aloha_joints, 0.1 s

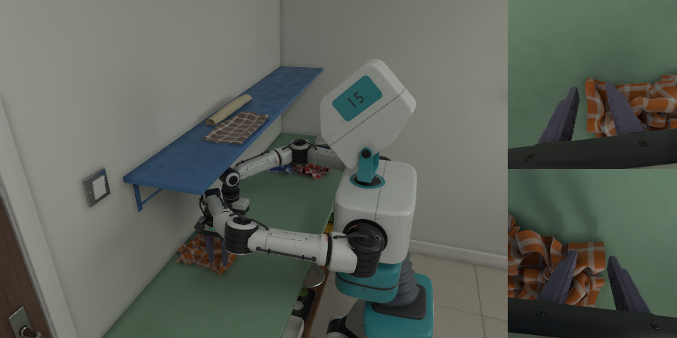R joints 93 15 -99 66 96 -84 -39, 557 -81 65, 0 0 -100, -100 1 0, 48. L joints 97 14 -104 68 101 -80 -38, 550 72 63, 0 0 -100, 100 -1 0, 42. Torso joints 293. Base. Camera -14 1103 999, 33 -83 -44, -93 -35 -4
[1.685, 0.242, -1.822, 1.192, 1.759, -1.405, -0.658, 0.33, 1.631, 0.257, -1.727, 1.161, 1.682, -1.468, -0.672, 0.37, 0.293, 0.000, 0.000, 0.000]

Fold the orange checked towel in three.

[1.659, 0.218, -1.827, 1.156, 1.743, -1.390, -0.667, 0.29, 1.609, 0.254, -1.729, 1.142, 1.668, -1.449, -0.687, 0.33, 0.293, 0.000, 0.000, 0.000]
